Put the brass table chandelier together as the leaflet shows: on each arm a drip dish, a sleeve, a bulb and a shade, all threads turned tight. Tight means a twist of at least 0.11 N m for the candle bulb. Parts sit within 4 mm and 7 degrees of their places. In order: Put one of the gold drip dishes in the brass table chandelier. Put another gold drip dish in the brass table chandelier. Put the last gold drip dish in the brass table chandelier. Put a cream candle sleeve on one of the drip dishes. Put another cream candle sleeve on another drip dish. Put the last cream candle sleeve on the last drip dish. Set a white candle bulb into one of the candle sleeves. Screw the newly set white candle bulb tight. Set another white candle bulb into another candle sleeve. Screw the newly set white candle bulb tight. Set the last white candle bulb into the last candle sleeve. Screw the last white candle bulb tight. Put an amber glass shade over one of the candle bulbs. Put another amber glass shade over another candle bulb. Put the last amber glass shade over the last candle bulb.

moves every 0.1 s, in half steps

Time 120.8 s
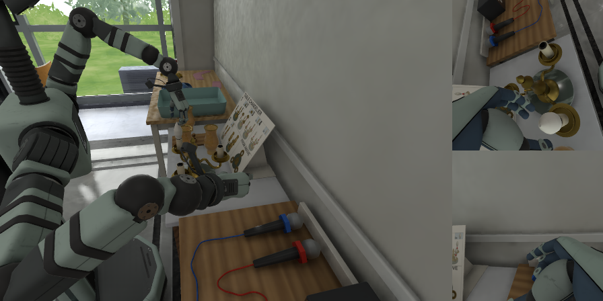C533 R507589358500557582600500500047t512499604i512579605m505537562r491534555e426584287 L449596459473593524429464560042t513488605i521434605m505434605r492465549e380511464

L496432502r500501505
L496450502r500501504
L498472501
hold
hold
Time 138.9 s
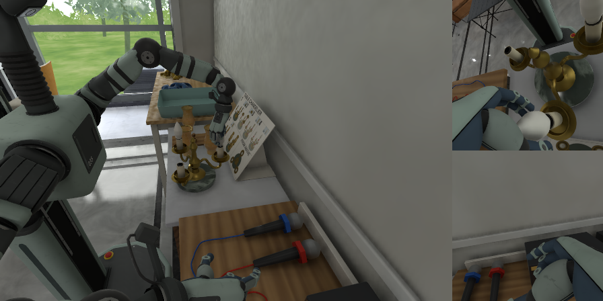C533 R505589301525557579595500470047t512499604i512579605m505537562r491534555e406585258 L495609444518592534543462582045t513489605i520432605m505432605r492466555e436530443

L504498500497382499500
L504498500498382501500
L503498503498382501500
L504498505497382499500
L503500505497384499500
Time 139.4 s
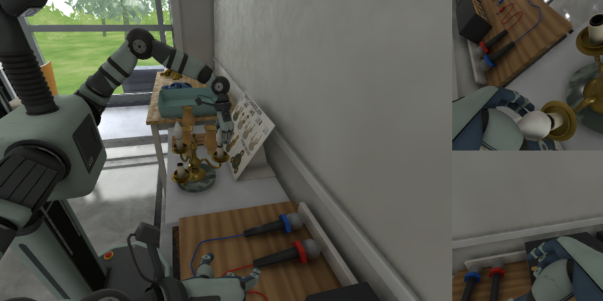C533 R505589301525557579595500470047t512499604i512579605m505537562r491534555e406585258 L496609445480593531448463577045t513489605i520432605m505432605r492466555e430523445

L501500506498382501500
L502498508498382501500e485484496
L502498508499382498500e488488492
L498498510499380498500
L495498509498382501500
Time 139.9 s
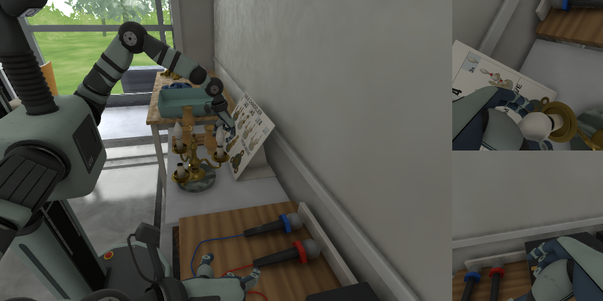C533 R505589301525557579595500470047t512499604i512579605m505537562r491534555e406585258 L496609445464593497407463492045t513489605i520432605m505432605r492466555e426519444

L494498507498382501500
L494500507498384501500t500498500i500502500m500502500
L494500505500402500500t500495500i500505500m500505500
L494500505500426500500t500491500i500508500m500508500
L495500503500458500500t500489500i500511500m500510500
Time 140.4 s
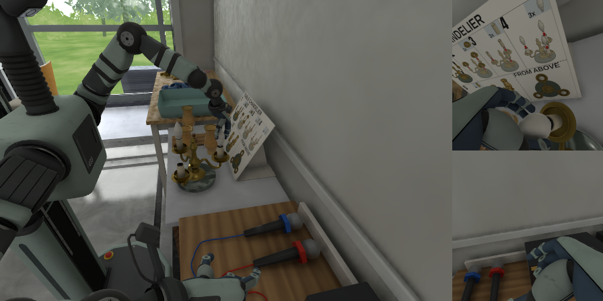C533 R505589301525557579595500470047t512499604i512579605m505537562r491534555e407585258 L495609446480593468450463422037t512486605i520436605m505436605r492466555e427520440

L497500503500484500500t500498500i500512500m500511500
Lt501498499i500500499m500500499
L498500501500506500500t502492498i499501498m500500498r500500499
L499498498500528500500t502484497i499502498m500501498r500500497
L501498497500554500500
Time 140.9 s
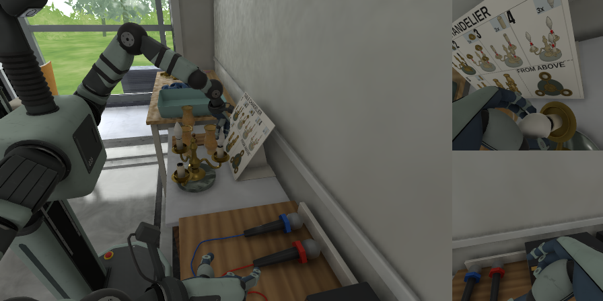C533 R505589301525557579595500470047t512499604i512579605m505537562r491534555e407585258 L495609445480593469450463422032t512484604i520440605m505440604r492466554e428520440

L502498499500584500500i499506499m500505499
L504500498500606500500r500500498
L503500497501616497500r500500498
L500500496501616497500t500488498r500500498
L499500494500616500500r500500498
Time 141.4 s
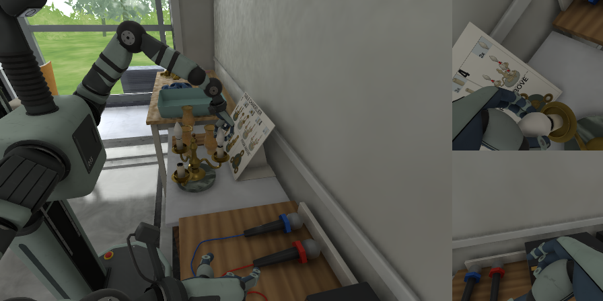C533 R505589301525557579595500470047t512499604i512579605m505537562r491534555e407585258 L496609445464593493409464482031t513483604i520440605m505440605r492466551e426519443

L497500495501616502500
L496500495500616500500r500500498
L494500496502618499500
L492500497502618499500
L493500499503616501500t498488497r500499499
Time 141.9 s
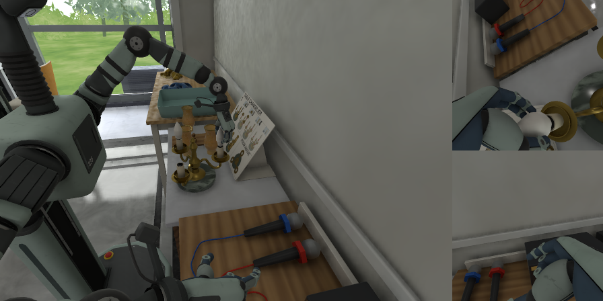C533 R505589301525557579595500470047t512499604i512579605m505537562r491534555e407585258 L496609444480593531446463576031t514483604i520440605m505440605r492466549e430523446

L491500500501616502500
L490500502501616502500
L490500502502618499500
L491500504502618499500r500499499
L492500506502616499500
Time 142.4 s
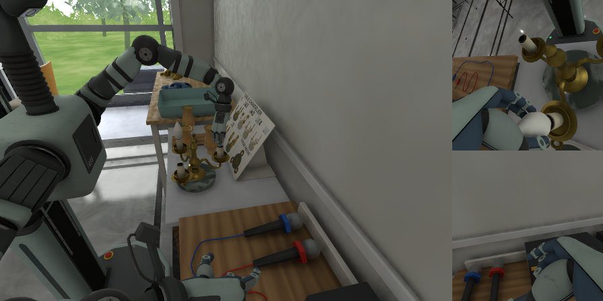C533 R505589301525557579595500470047t512499604i512579605m505537562r491534555e407585258 L495609444517593533539463584031t513483604i520439605m505440605r492465548e435529444

L493500508504616500500
L493500508504616498500
L495502509504614498500
L497500508502598499500
L496500506503574501500
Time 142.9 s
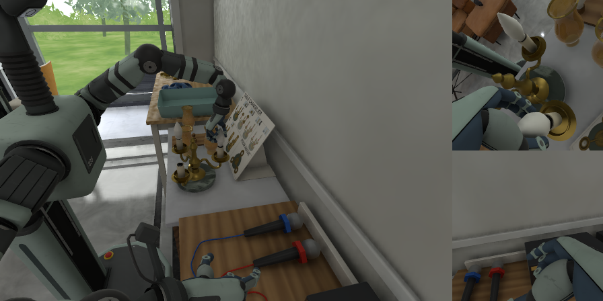C533 R505589301525557579595500470047t512499604i512579605m505537562r491534555e406585258 L495609445538592507590462519031t512483604i520439605m505439605r492464547e439534435

L498500505502540499500
L499500503502516499500
hold
hold
L499498503499498498500t500491499i500505500m500504499
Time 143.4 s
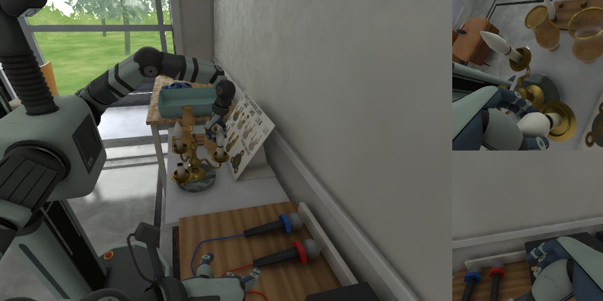C533 R505589301525557579595500470047t512499604i512579605m505537562r491534555e407585258 L495609445537593498593463494031t511483604i520439605m505440605r492464547e440535433

Lt500497500i500502500m500501500
Lt500501500i500499500m500499500
L496498502499494498500
L498498501499472498500t500501500i500499500
L499500498500444500500t500501500i500499500m500499500
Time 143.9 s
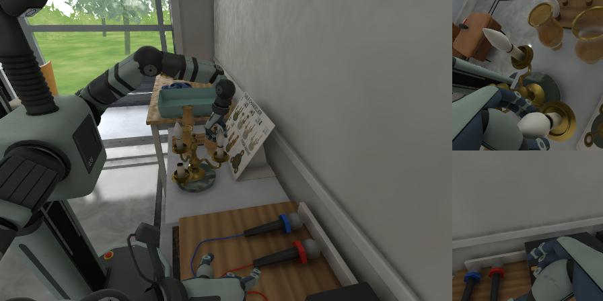C533 R505589301525557579595500470047t512499604i512579605m505537562r491534555e407585258 L495609445538592501592462502035t511485604i520438605m505438605r492464547e440534434

L498500496500414500500t500503500i500497500m500497500
L500500496497392499500t500504500i499496500m500496500
L502498495497382499500m500496500
L502498495498378501500t501502500i500498500m500498500r500501502
L503498497498378501500r500501504
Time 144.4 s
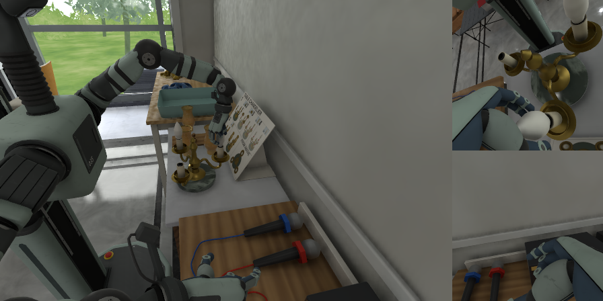C533 R505589301525557579595500470047t512499604i512579605m505537562r491534555e406585258 L495609445522593531552462576043t511489604i520434605m505433605r492465547e437531443

L506498499498378501500i500499500r500502505
L505498502498378501500i500499500m501500500r500501505
L505498502498380501500r500500505
L504498505499380498500e477474508
L504498505499380498500r500500502
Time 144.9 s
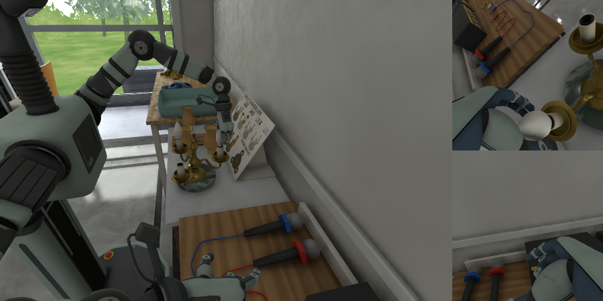C533 R505589301525557579595500470047t512499604i512579605m505537562r491534555e406585258 L496609445486593534465463586044t512489604i520433605m505433605r492466554e431524446

L502498508498380501500
L502500508498378501500
L500500509498378501500
L498498510500378500500
L495498509500378500500
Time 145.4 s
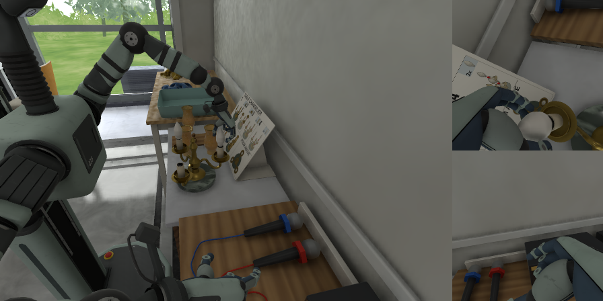C533 R505589301525557579595500470047t512499604i512579605m505537562r491534555e406585258 L496609445463593499407463498044t512489604i520433605m506433605r492466555e427520444

L495498509499382498500t501498500i500502500m500501500
L494500507499400498500t501495500i500505500m500505500
L495500504500424500500t501491500i500508500m500508500
L497500503498456501500t500489500i500510500m500511500
Lt500501500i500511500m500511500
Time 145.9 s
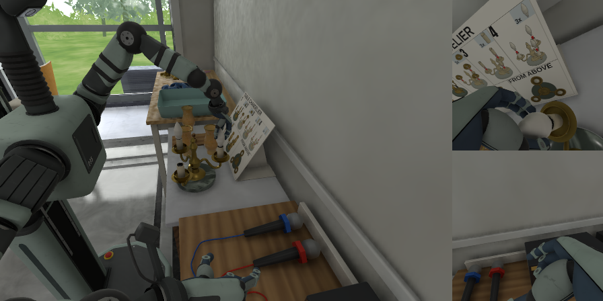C533 R505589301525557579595500470047t512499604i512579605m505536562r491534555e407585258 L495609446474593474435463434034t512485604i520438605m506438605r492466555e427519441

Lt502497500i500500499m500499500
L498500501500506500500t502491498i499500499m499499499r500500498
L497498497500530500500t503483497i499501499m499500498
L499498498502558499500t502485497r500500497
L504500498502586499500t502486498i500507499m500505499
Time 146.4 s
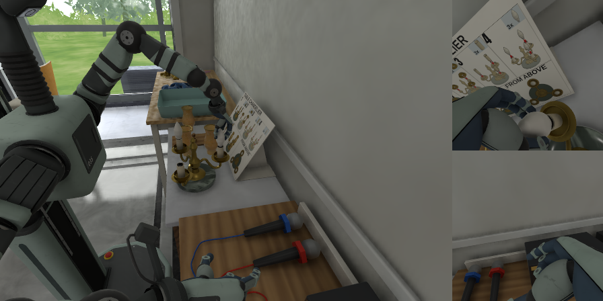C533 R505589301525557579595500470047t512499604i512579605m505537562r491534555e406585258 L495609446472593476428463442031t512483604i520439605m505440605r492466554e426519442

L503500497500608500500t501488498m500506499r500500498
L502500495500620500500r500500498
L499500494500624500500r500500498
L497500493502622499500
L495500494502622499500i499507499m500504499r500500498
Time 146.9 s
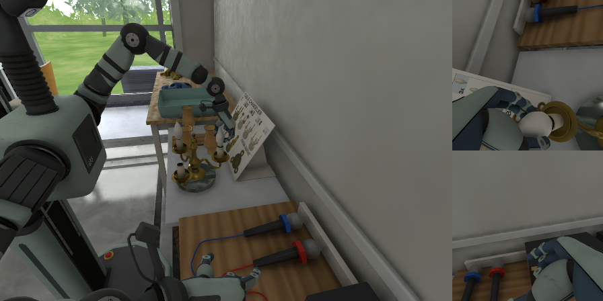C533 R505589301525557579595500470047t512499604i512579605m505537562r491534555e407585258 L496609445467593515415463538031t513484604i520440605m505441605r492466550e428521445

L493500494502622499500
L490500498500622500500t500487498r500499498
L488500499501620502500
L489500501503620501500
L488502503502622499500
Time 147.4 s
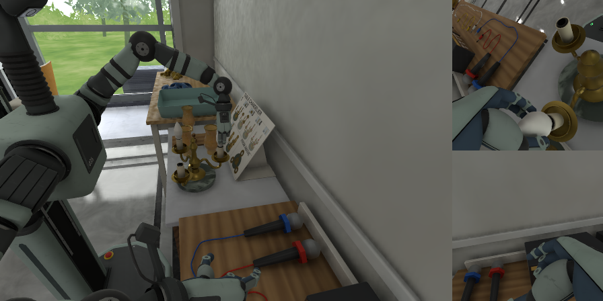C533 R505589301525557579595500470047t512499604i512579605m505537562r491534555e406585258 L496609444495593537485463592031t512483605i520439606m505441605r492465548e433527446

L489502505502622499500t500488497i499508498r500499499
L490502507502620499500
L491502509504622498500
L492502510504622498500
L494502511504618498500
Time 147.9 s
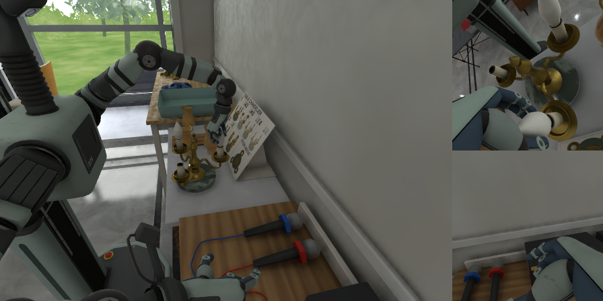C533 R505589301525557579595500470047t512499604i512579605m505537562r491534555e406585258 L495609444534593518580462546031t511483604i520439605m505440605r492464547e438532440

L496500511502600499500
L498500510502576499500
L499500507502542499500
hold
hold
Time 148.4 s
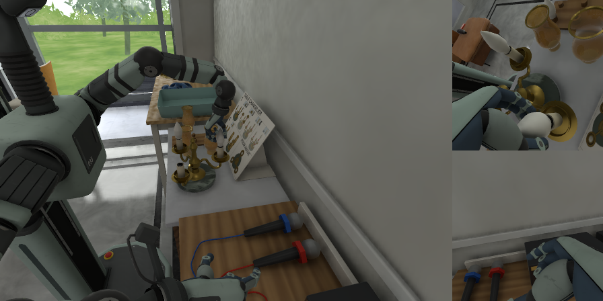C533 R505589301525557579595500470047t512499604i512579605m505537562r491534555e407585258 L494609445537593497593463494031t510483604i520440605m505440605r492464547e440535433

Lt502490499i499505500m501504499
L500500504t501497500i500502500m500501500
Lt500501500i500499500m500499500
L500502504501492497500
L499502503499470498500i500499500m500499500
L500500500499442498500t501500500i500499500m500499500
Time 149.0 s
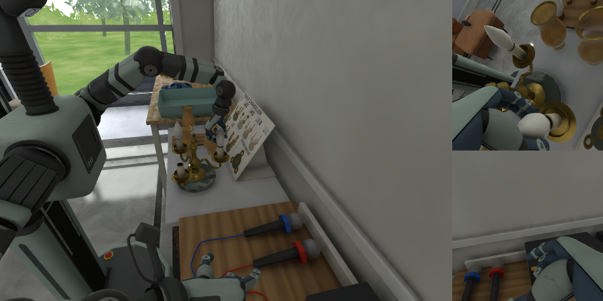C533 R505589301525557579595500470047t512499604i512579605m505537562r491534555e407585258 L494610445537593501593462501035t510486604i520438605m505439605r492464547e440535434

L501498497499412498500t501503500i500497500m500497500
L502498495499390498500t501505500i500495500m500494500r500501502
L504498494497380499500t501504500i500495500m500494500r500501504
L504498494497378499500t501502500r500502505
L505498496497378499500t501500500m501499500r500501505
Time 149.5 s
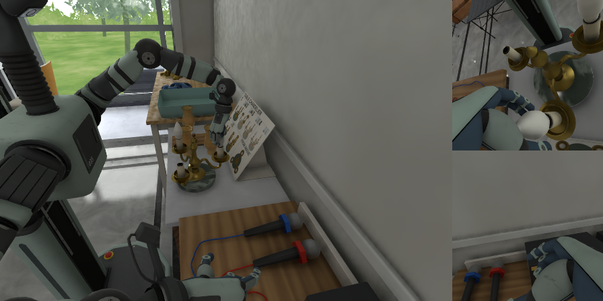C533 R505589301525557579595500470047t512499604i512579605m505537562r491534555e406585258 L495610445519593533544462582045t511489604i520433605m505431605r492466551e437531443

L504498498498380501500t501500500r500501504
L505498502498378501500r500500503
L506498504498378501500m500501500
L504498505497380499500e477474508
L503498505499380498500
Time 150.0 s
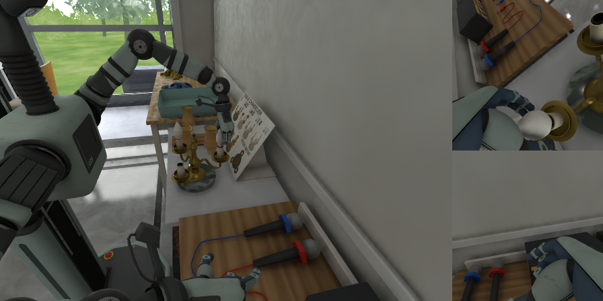C533 R505589301525557579595500470047t512499604i512579605m505537562r491534555e406585258 L496610445480593531448463577045t512489604i520432605m505432605r492466555e431524446

L502498508500378500500
L502500508498378501500
L502500508497380499500
L500498509497378499500
L495498509498378501500
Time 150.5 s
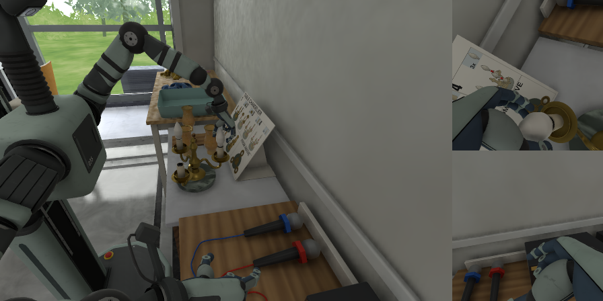C533 R505589301525557579595500470047t512499604i512579605m505537562r491534555e406584258 L496610445463593499407463498045t512489604i520432605m505432605r492466555e427520444

L495498509500384500500t500498500i500502500m500502500
L494500507500400500500t500494500i500505500m500505500
L494500505499422498500t500491500i500509500m500509500
L495500504499456498500t500489500i500511500m500511500
L497498503500484500500t501501500i500511500m500511500
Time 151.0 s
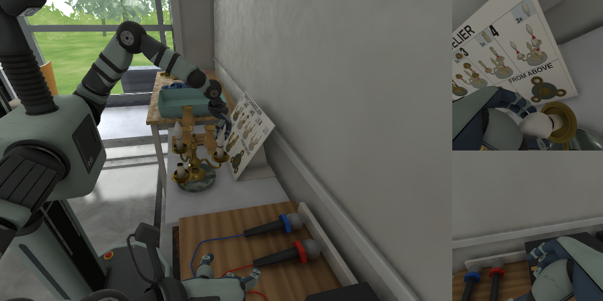C533 R505589301525557579595500470047t512499604i512579605m505537562r491534555e406584258 L495610446476593473436464433032t511485605i520440606m505441606r492466555e427519441

Lt502497499i499500499m500499499
L500500500500506500500t502491499i499501499m500499499r500500499
L499500498500530500500t502483497i499501498m500500498r500500497
L501498497500556500500t502485497i499503499m500503498
L503498497500588500500t502485497i499506499m500506498
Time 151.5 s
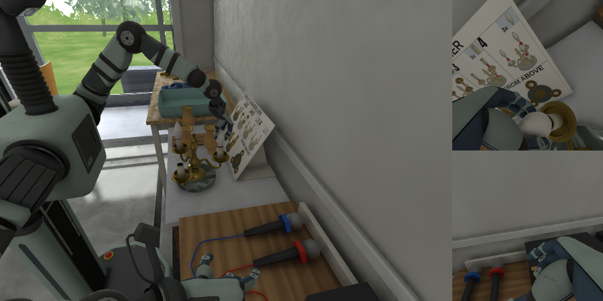C533 R505589301525557579595500470047t512499604i512579605m505537562r491534555e406584258 L495610446470593479424463446031t512484604i520439605m505440605r492466553e427519441

L503500497502610499500t502487498i499508499r500500498
L502500495502620499500r500500498
L499500494500622500500t501487498r500500498
L497500493500622500500
L493500494502622499500t500486497i500506499r500500498
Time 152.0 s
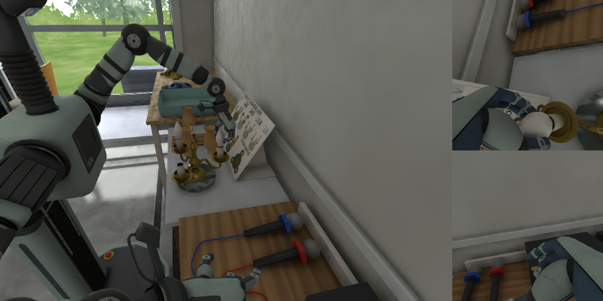C533 R505589301525557579595500470047t512499604i512579605m505537562r491534555e406584258 L496610445469593519420464547031t513484605i520440605m506441604r492466550e428521445

L492500497502622499500
L490500498503622501500
L489500501503622501500t499487498i499507499r500499499
L489500501503622501500
L488500503503620501500
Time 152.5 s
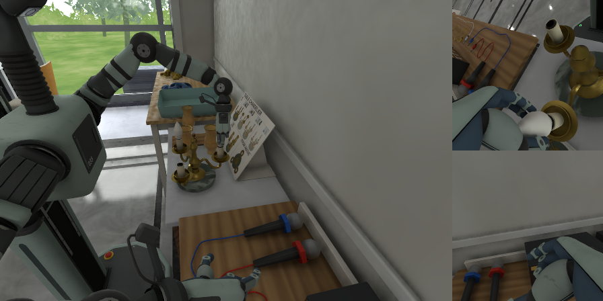C533 R505589301525557579595500470047t512499604i512579605m505537562r491534555e406584258 L496610444504593537506463593031t512483605i520439606m506440605r492465548e433527445

L489502505502620499500i499508498r499499499
L491502509502622499500
L492502510504622498500
L492502512504620498500
L494502511504616500500
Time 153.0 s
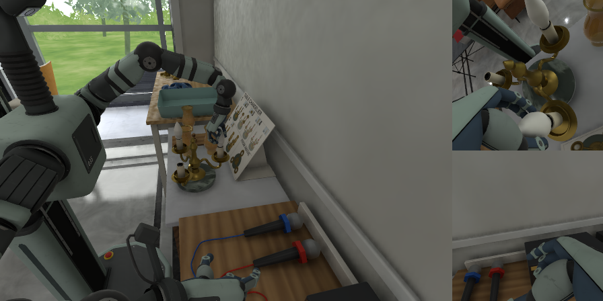C533 R505589301525557579595500470047t512499604i512579605m505537562r491534555e406584258 L495610444535592514585462537031t510483605i520439605m505440605r491464547e438533440

L496502511504598498500
L498502510504576498500
L499500507502544499500
Lt503488497i499507499r500499499
hold
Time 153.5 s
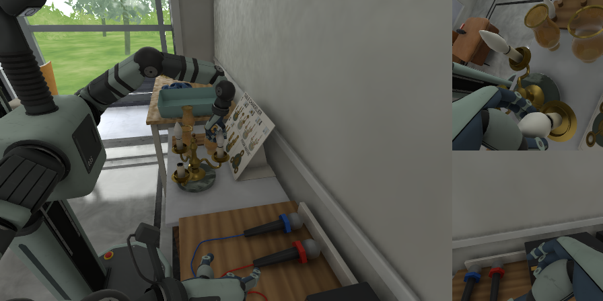C533 R505589301525557579595500470047t512499604i512579605m505537562r491534555e406584258 L494610445537593497593462494031t510483604i520440605m505440605r491464547e440535433

hold
L496500502500500500500
hold
Lt504487498
hold
L496498502500500500500
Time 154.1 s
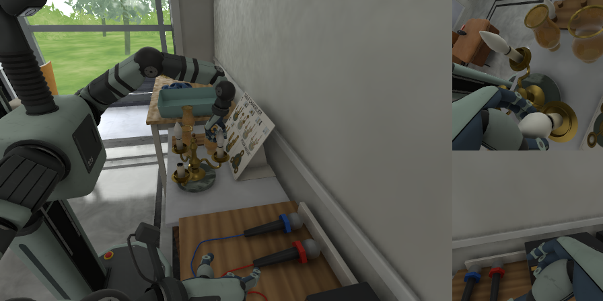C533 R505589301525557579595500470047t512499604i512579605m505537562r491534555e406584258 L494610445537593497593463494031t511484604i520440605m506441604r491463546e440535433

hold
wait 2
Li499506499
L499500503501498497500t501494499i499503499m500502499
L500500504500496496500t500501500i500499500m500499500
L500500504500496496500
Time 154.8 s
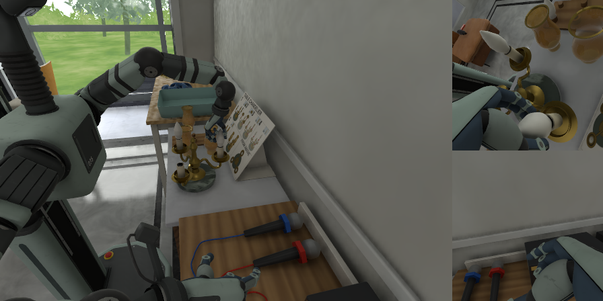C533 R505589301525557579595500470047t512499604i512579605m505537562r491534555e406584258 L494610445537593498593463494032t510485604i520440605m506440604r491463546e440535432

L500500504501494497500
L501500502499474498500t501501500i500499500m500499500
L500500500499448498500t501502500i500499500m500499500
L501500497497418499500t501505500i500494500m500494500r500500501
L501500493497396499500t501504500i500494500m500493500r500501504
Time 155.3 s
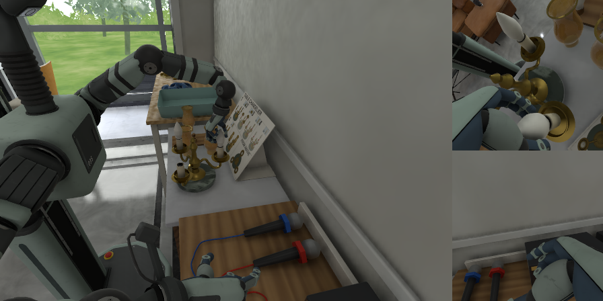C533 R505589301525557579595500470047t512499604i512579605m505537562r491534555e406584258 L495610445538592508590461518037t511487604i520438605m505437605r491463546e439534437

L503498492497388499500t501502500m500494500r500501505
L502498495498386501500t501500500i500498500m500497500
L503496497498386501500m500500501r500501504
L504498498497386499500r501501504
L504498500499388498500
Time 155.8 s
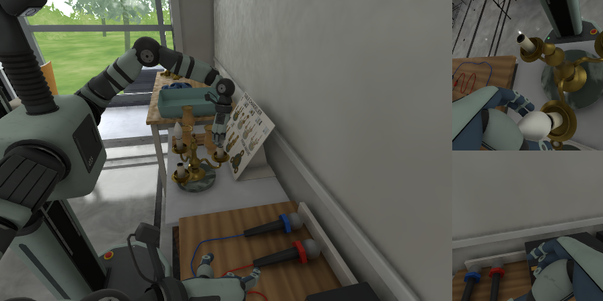C533 R505589301525557579595500470047t512499604i512579605m505537562r491534555e406585258 L495610444510593537523462590045t512489604i520432605m506431605r491465553e435529444

L505498502497388499500m500501500r500501502
L505498502497388499500
L504500505498388501500
L503500505498386501500
L503498507497386499500
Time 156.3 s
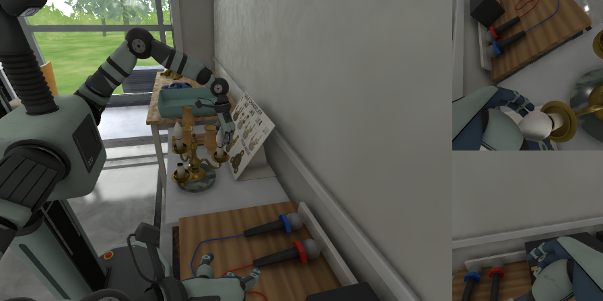C533 R505589301525557579595500470047t512499604i512579605m505537562r491534555e406584258 L496610445474593527435463566045t512489604i520432605m506432605r491466555e430523445

L502498508499388498500
L500498509500386500500
L499498507498388501500
L497500508497386499500
L495500509499386498500
